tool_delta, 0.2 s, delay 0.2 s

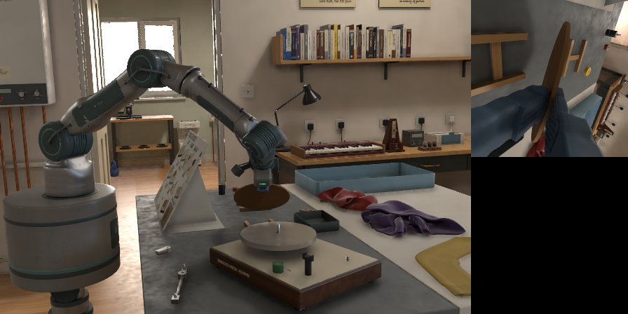R 70 321 1406, 3 65 76, 2 -76 65, 3. Base. Camera 460, 0 16 99, 100 3 0

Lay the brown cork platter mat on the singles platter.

R502503471493490508497 B500500500
